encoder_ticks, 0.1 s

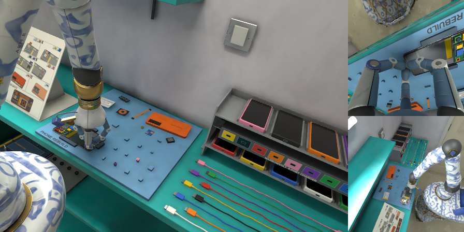R joints 25 22 33 137 -28 27 -3, 370 26 838, 0 0 -100, 82 57 0, 6, tips 0 -9 132, 11 5 132, -10 4 132. Torso joints 504. Base. Camera -34 -390 1375, 76 30 -57, 47 -87 17
2337,2304,2428,3604,1727,2353,2011,6,0,-9,132,11,5,132,-10,4,132,504,0,0,2048

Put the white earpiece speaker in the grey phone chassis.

2212,2326,2417,3562,1734,2373,2133,2,0,-10,131,8,4,131,-8,5,131,504,0,0,2048
